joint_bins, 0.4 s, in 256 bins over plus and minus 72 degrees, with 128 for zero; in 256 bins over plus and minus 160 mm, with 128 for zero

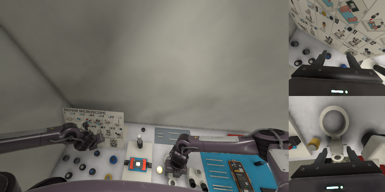R joints 57 39 -114 103 -58 -22 -28, 221 -153 58, -26 0 -97, -1 -100 0, 64. L joints 61 78 -107 123 -38 -46 -38, 340 323 156, 31 15 -94, 42 -91 -1, 66. Torso joints 947. Base. Head 5 48. Camera 133 8 837, 67 6 -74, 9 -100 0

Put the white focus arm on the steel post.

126 127 127 124 130 128 126 148 128 128 128 128 128 128 128 153 128 128 128 128 128 128
